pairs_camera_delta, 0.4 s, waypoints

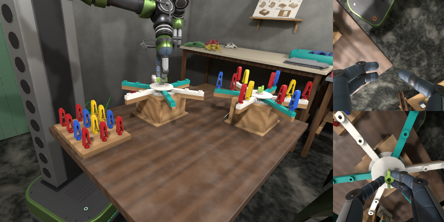R -16 -126 778, -7 89 46, -21 -46 86, 10, tips 0 -15 145, 12 12 146, -12 11 146. L 50 -341 1088, -5 91 42, -1 -42 91, 37, tips 0 28 130, 12 -27 131, -12 -26 131. Base. Camera 354, 5 -91 -42

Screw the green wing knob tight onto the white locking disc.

R: position x=-1 y=+1 z=+0 rotation rx=-1.1 ry=+19.4 rz=+9.1 grip=-10 thumb thumb_x=+0 thumb_y=+10 thumb_z=-4 index index_x=+0 index_y=-6 index_z=-2 middle middle_x=+0 middle_y=-10 middle_z=-4 | L: position x=+0 y=+0 z=+0 grip=+1 thumb thumb_x=+0 thumb_y=+0 thumb_z=+0 index index_x=+0 index_y=+0 index_z=+0 middle middle_x=+0 middle_y=+0 middle_z=+0 | base forward=+0 left=+0 turn_left=+0.0
